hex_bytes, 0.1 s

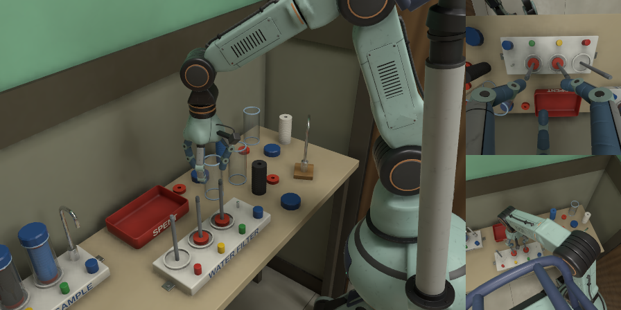R -76 585 852, 0 100 0, -93 0 -36, 62, tips 0 -39 147, 34 19 147, -33 19 146. Base. Camera 1619, -1 54 84, 100 2 0

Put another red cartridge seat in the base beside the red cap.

72E7327AD7FA7F57F1900800800800800800800800800800800800800
